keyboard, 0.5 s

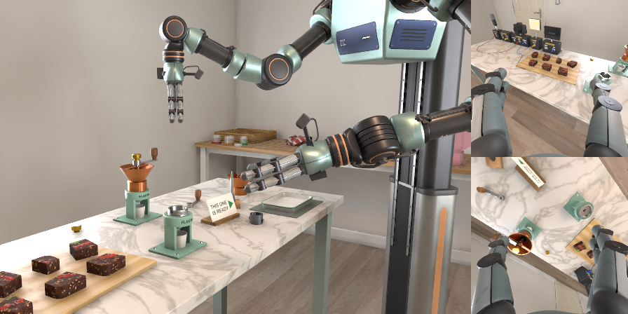R -173 83 1225, 0 100 0, 20 0 -98, 126, tips 0 -75 146, 12 74 147, -12 74 147. L 35 162 799, -95 29 7, 8 2 100, 126, tips 0 75 145, 12 -74 147, -12 -74 147. Base. Camera 422, 0 16 99, 100 -1 0

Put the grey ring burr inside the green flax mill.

B 13 22 13.4
